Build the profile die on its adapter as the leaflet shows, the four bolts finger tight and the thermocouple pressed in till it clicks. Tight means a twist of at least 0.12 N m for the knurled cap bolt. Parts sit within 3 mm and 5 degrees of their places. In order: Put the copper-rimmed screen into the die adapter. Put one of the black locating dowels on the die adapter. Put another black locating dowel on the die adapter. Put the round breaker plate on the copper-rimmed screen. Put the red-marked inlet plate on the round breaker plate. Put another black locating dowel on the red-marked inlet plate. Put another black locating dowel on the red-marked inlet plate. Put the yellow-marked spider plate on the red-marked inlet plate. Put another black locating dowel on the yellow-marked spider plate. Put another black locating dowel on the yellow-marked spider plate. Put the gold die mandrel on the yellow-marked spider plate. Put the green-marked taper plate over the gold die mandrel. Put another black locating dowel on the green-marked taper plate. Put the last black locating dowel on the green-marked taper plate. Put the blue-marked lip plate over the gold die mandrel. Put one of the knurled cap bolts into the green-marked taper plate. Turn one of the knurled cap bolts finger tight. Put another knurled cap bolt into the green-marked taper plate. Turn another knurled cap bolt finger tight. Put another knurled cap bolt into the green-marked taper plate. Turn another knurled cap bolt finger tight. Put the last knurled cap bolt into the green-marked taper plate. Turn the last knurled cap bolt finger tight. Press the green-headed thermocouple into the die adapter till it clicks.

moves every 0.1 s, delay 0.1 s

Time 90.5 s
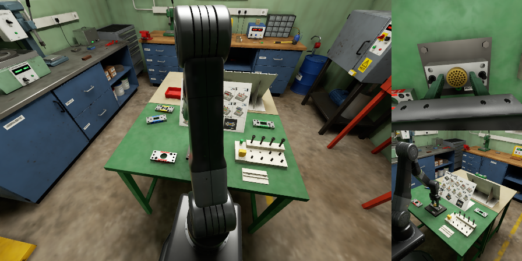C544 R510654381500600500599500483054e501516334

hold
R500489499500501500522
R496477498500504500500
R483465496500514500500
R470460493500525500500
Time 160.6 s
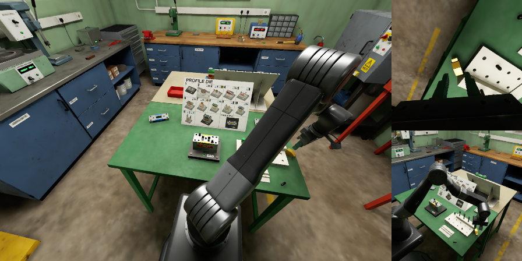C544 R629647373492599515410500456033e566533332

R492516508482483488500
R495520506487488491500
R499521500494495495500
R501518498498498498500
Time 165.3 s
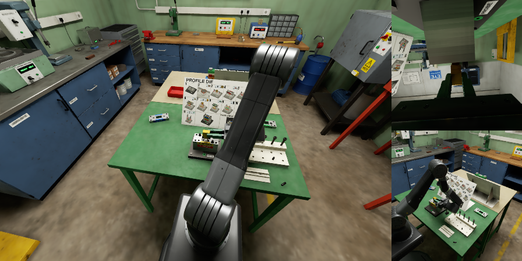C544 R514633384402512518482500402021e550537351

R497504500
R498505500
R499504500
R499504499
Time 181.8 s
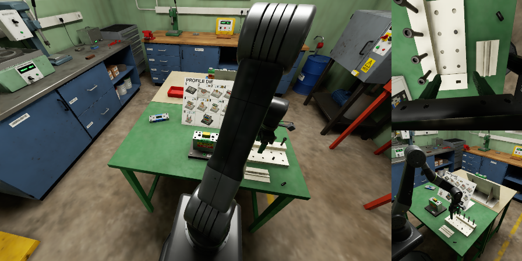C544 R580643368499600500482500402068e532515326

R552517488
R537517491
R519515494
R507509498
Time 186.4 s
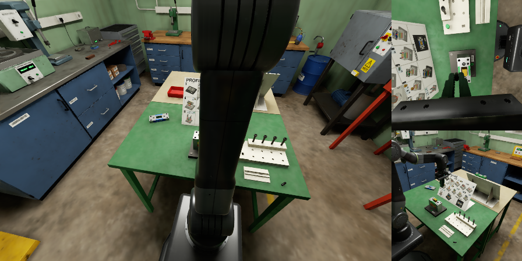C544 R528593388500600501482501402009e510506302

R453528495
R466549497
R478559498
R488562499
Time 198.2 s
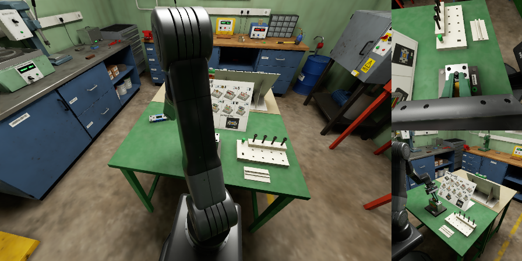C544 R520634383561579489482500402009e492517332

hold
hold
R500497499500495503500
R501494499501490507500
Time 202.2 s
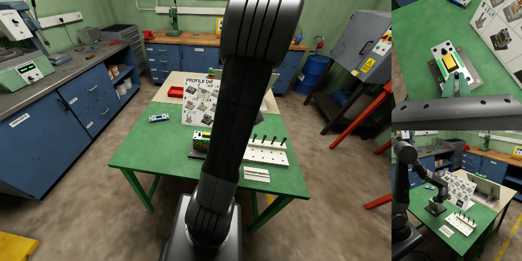C544 R522636383449579534556500583009e523511319

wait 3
R499500500
R498500500
hold
hold
R498502500
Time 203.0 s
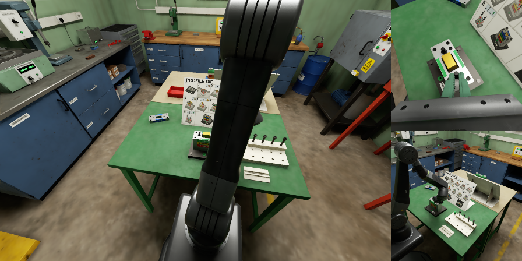C544 R522636383449579534556500583009e523511320

R498504500
hold
hold
hold
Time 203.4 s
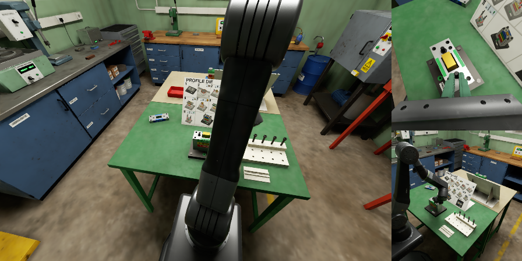C544 R522637383449579534556500583009e523512321

R498500500500500501514
hold
hold
hold
hold
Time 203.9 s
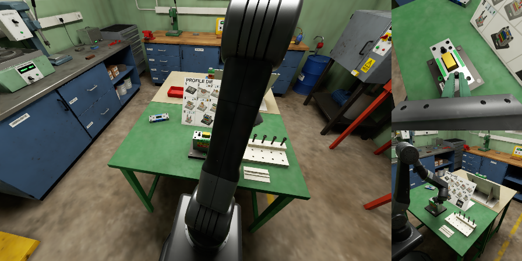C544 R522637383449579534556501583017e523512321

hold
hold
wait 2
R498489501500499499540
R493479505500498498540
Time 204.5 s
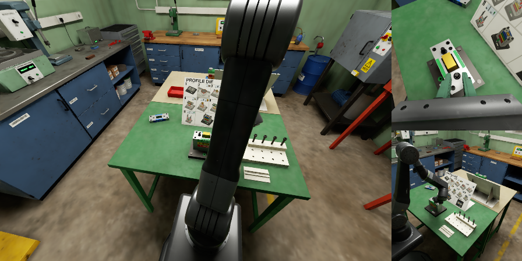C544 R522637383448579534556501583023e524512321

R477476516498494496540
R462480527496490493540
R453491535495488491540
R450502537496487491532
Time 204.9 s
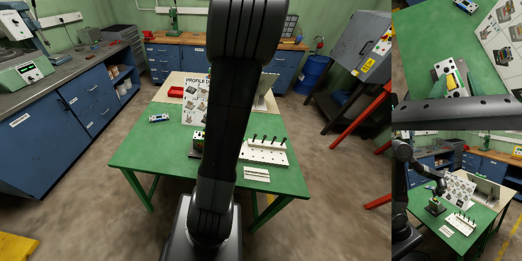C544 R510628392452584525546500589054e516510317

R450510538496487491500
R451513538497487490500
R452514537498487490500
R452514537498487490500
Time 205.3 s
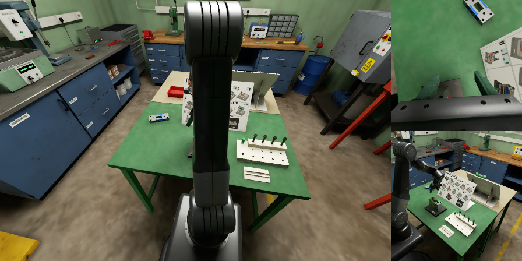C544 R488632408462592511527500596076e506515331

R452514537498487490500
R452514537499487490500
R453513538500488490500
R453513538500488490500
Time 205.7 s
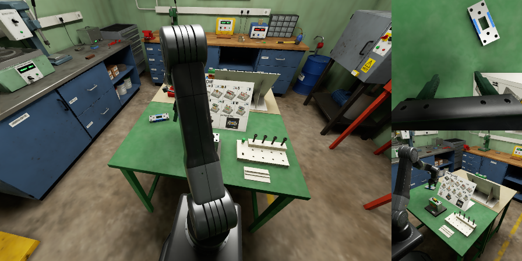C544 R467639425476597501507501600076e491526347

R453513538501487490500
R454513538501487490500
R454512538502487491500
R457513536502488491500
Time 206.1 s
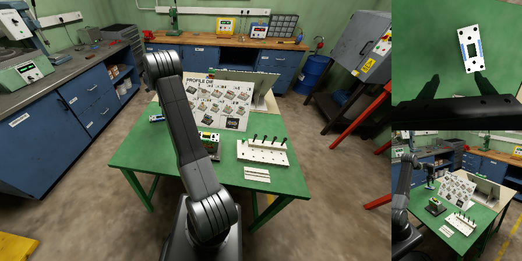C544 R446645442491600498488501599076e475543361

R469513526502492494500
R483513515502495497500
R494506506
hold
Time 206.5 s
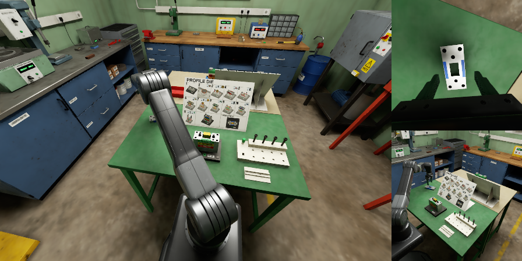C544 R434651452500600499476501597076e463562369

R501499499
R501499499500500500500
R501499499
hold
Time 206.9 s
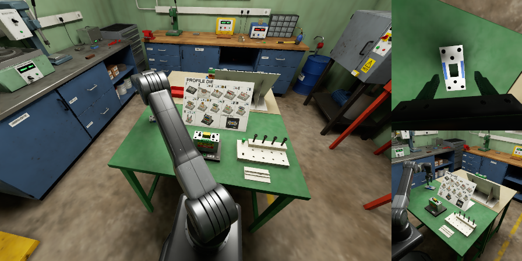C544 R434651453500600499476501597076e463563369

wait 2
R502498499
hold
R502498499
hold
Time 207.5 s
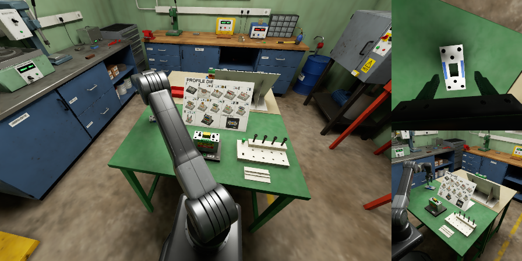C544 R434651453500600499476501597076e463563369

hold
hold
R502508496
R503518494501499500500
R503524494
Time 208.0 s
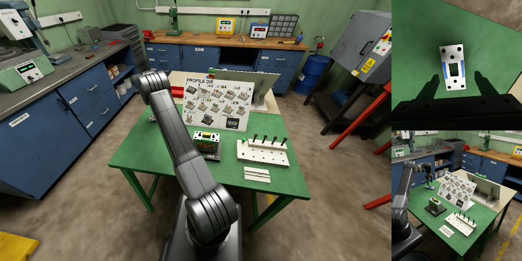C544 R435652452500600500476500597076e463562370

R502526495500499500500
R502523497
R501517498
R501507499
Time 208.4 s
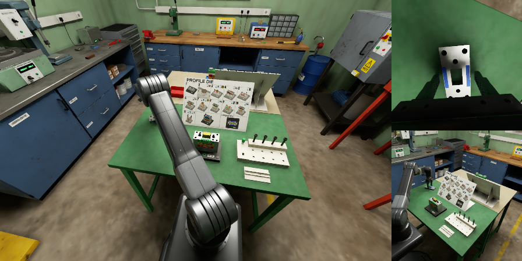C544 R435663451500600500475500597076e462565371

hold
R501499499
hold
R501499499500500500460
R501499499500500500460
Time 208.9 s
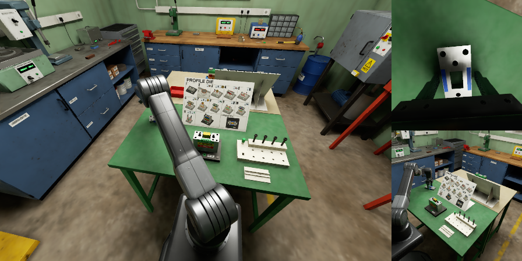C544 R435665451500600500475500597076e462566371

R501499499500500500460
R500499499500500500460
R501497499500500500490
R501489498500500500490
R505477495501501500490
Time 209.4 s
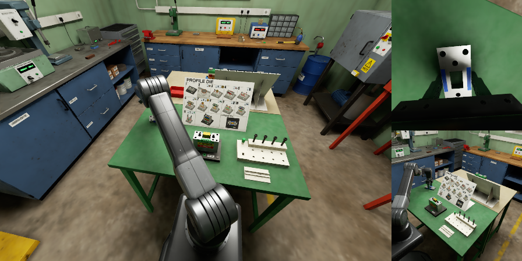C544 R435665451500600500475500597058e462567371

R517465485501503501500
R531458473500505501500
R541463465500506500500
R544471461500506499500
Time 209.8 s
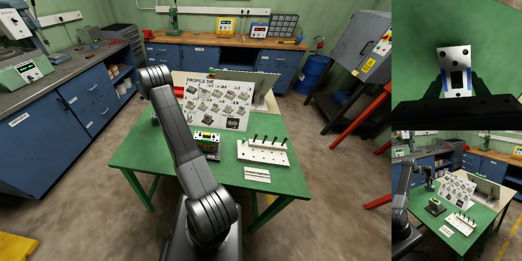C544 R443654444500600500479500598058e467553365

R546476460500507500500
R546476460500507500500
R547476460500507500500
R546476459499507500500
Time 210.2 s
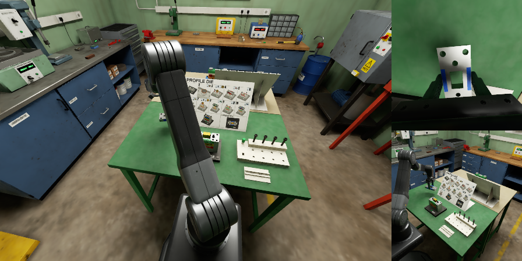C544 R462644428500600501489499599058e479533352

R546476460499508500500
R546477460500508499500
R546477460500507499500
R546477459500507500500
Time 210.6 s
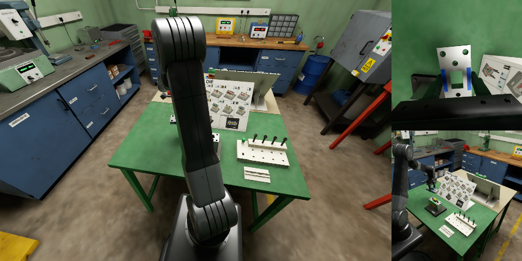C544 R480636413500600500500500600058e491520337

R546477460500507500500
R545479461500507500500
R542487464500507500500
R536496469499506499500
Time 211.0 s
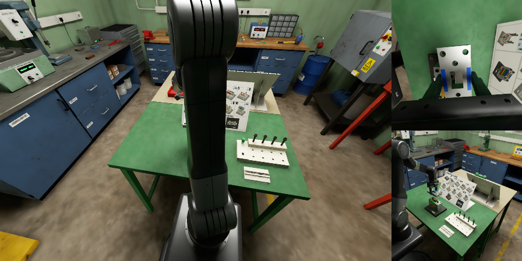C544 R502627393500600501512499599058e502511320

R523506480499503499500
R511512491500501500500
R503508498
R501501499
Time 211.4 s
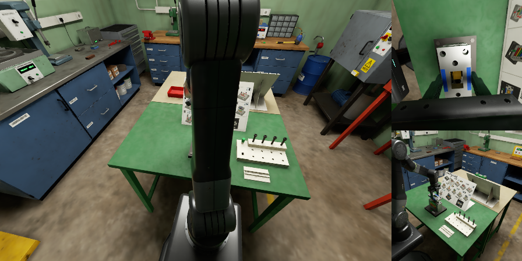C544 R512629384500600500517500599058e505509316

hold
hold
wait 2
R499497499
hold
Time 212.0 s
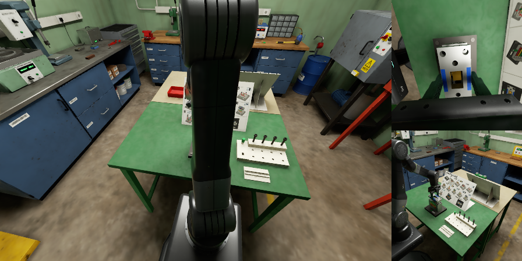C544 R513631384500600500517500598058e505509316

hold
hold
R500501499
R500506499
R501508499
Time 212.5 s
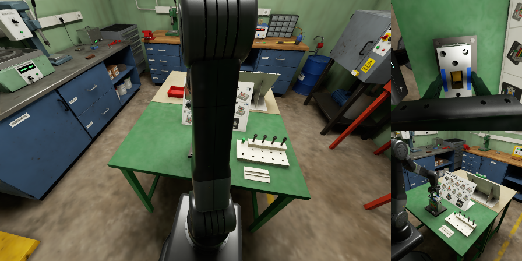C544 R512631384500600500517500598058e505510317

R501507499500500499500
R500507499
R499506499500500500500
R500502499
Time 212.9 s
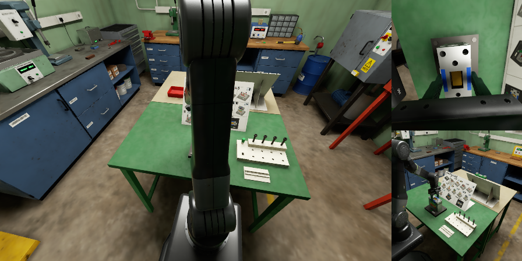C544 R513637384501600500517500598058e505511321

hold
hold
R500501499500500500514
R500501499500500500510
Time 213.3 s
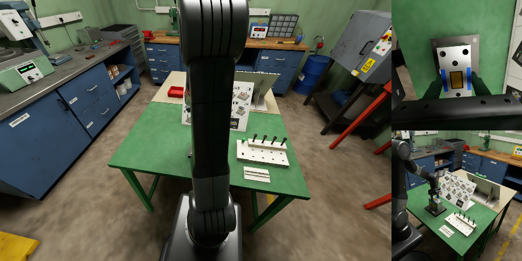C544 R513638384501600500517500598058e504511322

hold
hold
hold
hold
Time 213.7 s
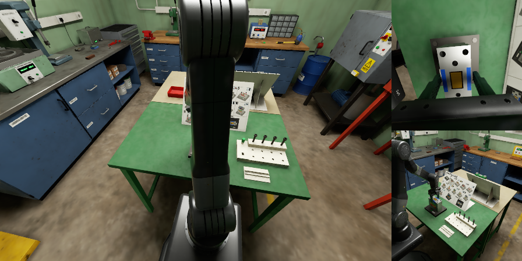C544 R512638384501600500517500598068e504511323

hold
hold
R503489499500499500500
R510478499500497500500
R528471501501490500500
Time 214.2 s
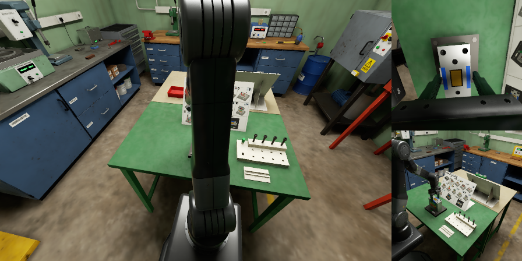C544 R514635384501600499516500599068e505511321

R546472503500483500500
R558481503500478500500
R564492504500476500500
R566499504500475500500
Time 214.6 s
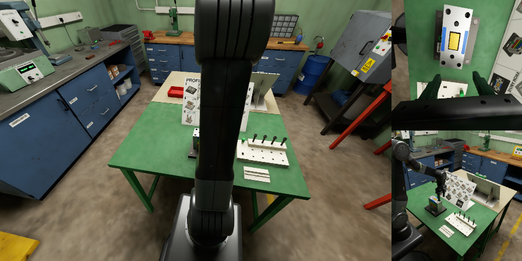C544 R534625386500600501489499599068e511509316

R566503504499475500500
R564505504500475499500
R562507504500476499500
R555512503500479499500
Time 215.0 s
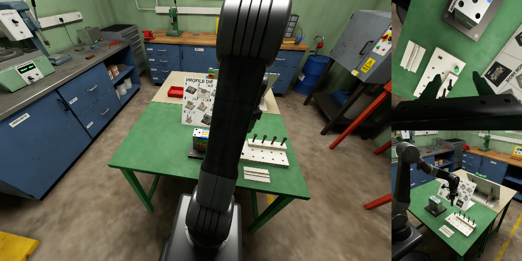C544 R562627388499600500453499588068e521512324

R545517502500483499500
R527520501500489499500
R512520500
R503512500
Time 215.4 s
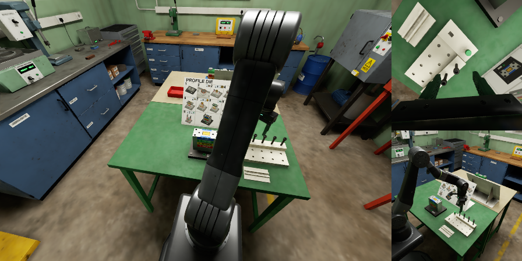C544 R579634389500600500435500576068e532518332

R500504499500499500500
hold
hold
R499499500
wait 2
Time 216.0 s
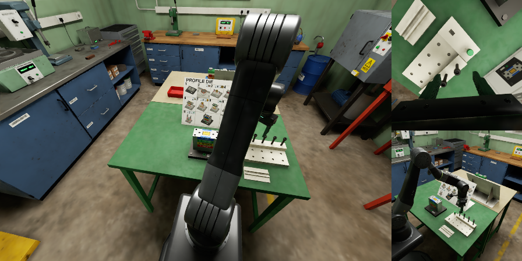C544 R580637389500600500435500576068e533519334

R498499500
hold
hold
hold
R499506499501500500460
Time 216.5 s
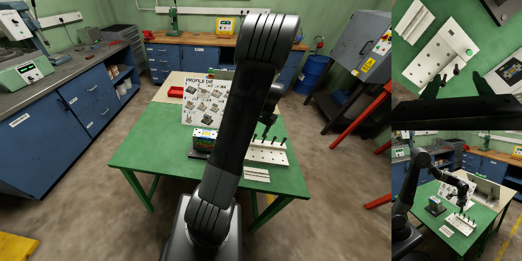C544 R579637389500600500435500576068e533519334

R499514499501500500460
R499516498500501500460
R499513499
R499507499
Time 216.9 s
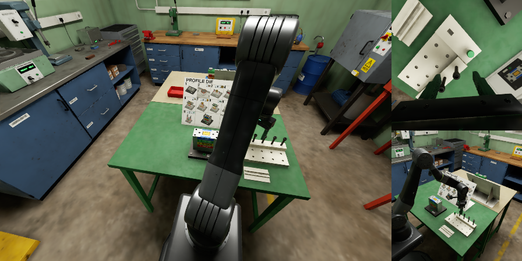C544 R579641389500600500435499576068e534521337

hold
hold
R500499499500500500477
hold
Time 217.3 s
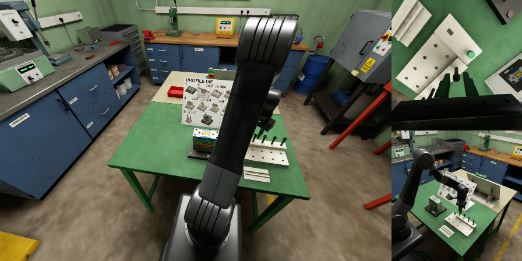C544 R579643389500600500435500576028e535521338

hold
hold
hold
R499499499500500500476
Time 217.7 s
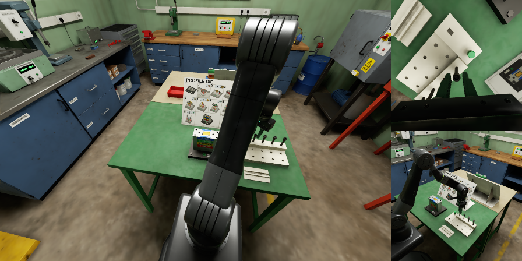C544 R579643389500600500435500576024e535521338

hold
hold
R499494499
R499485499
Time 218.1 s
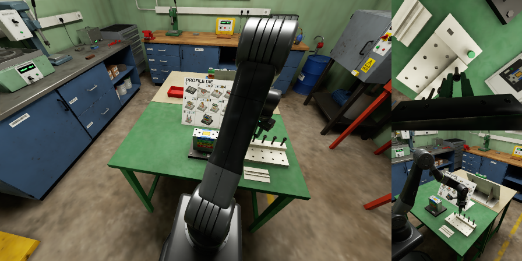C544 R579643389500600500435500576015e535521338

R499471499
R499455499500499499500
R491446500500497500500
R478446500500494500500
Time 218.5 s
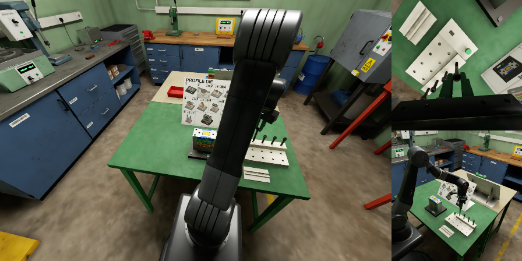C544 R579628389500600500434500575015e531517331

R466454500500489500500
R455463501500485500500
R448471501499484500500
R444477501499483501500
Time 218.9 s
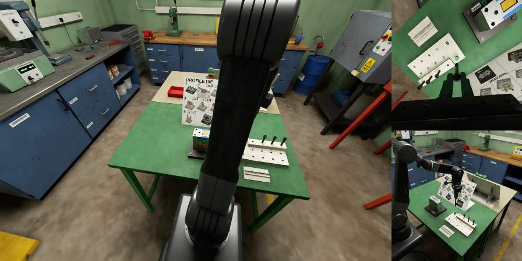C544 R563610390501600500422500562015e521511319

R442483501500482501500
R442486501500481501500
R441488501500481501500
R441490502500481501500
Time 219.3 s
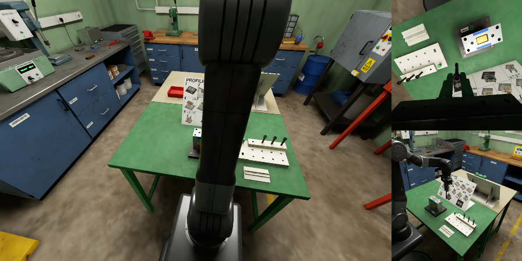C544 R538602391500600500408500538015e513508310

R441491502500481500500
R442492501500482500500
R446497501500483501500
R453505501500485501500
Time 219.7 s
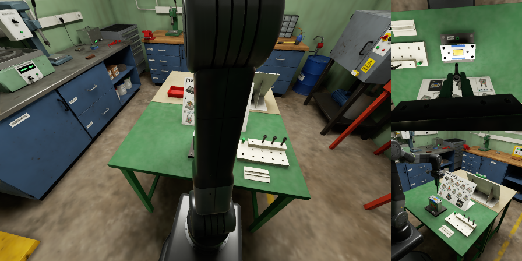C544 R515598391501600500401501515015e507507305

R466512501500489501500
R482517501500494501500
R494515500
hold
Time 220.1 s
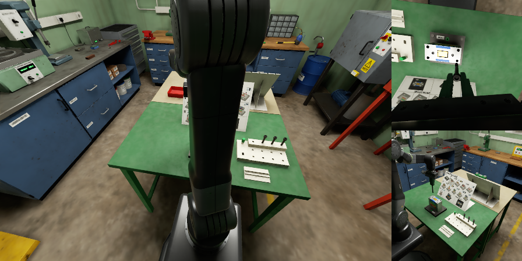C544 R500604392500600500400500497015e504507307

hold
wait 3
R501500500
hold
R501500499
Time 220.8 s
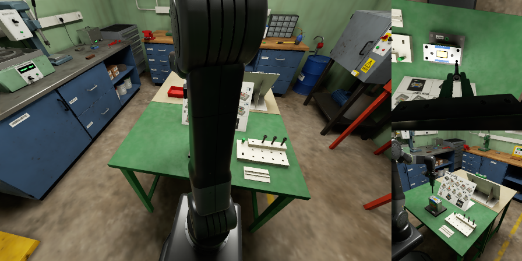C544 R500605392500600500400500498015e504507308

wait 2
R501507500
R500514500
R500516499501500500500
R500514499
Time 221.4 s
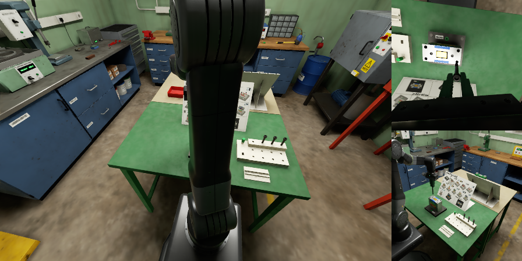C544 R500608392500600500400500498015e504508309

R500511499
R500508499
R501504499
R501501499
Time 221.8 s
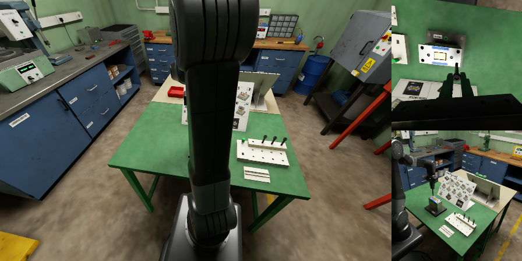C544 R500613392500600501400500498015e503508311

hold
hold
R500508499
R500518499
R500524500
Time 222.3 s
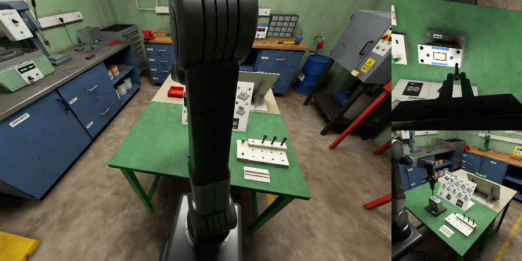C544 R500615392500600501400500498015e503508312

R500526499
R500526499
R501524499
R501518499
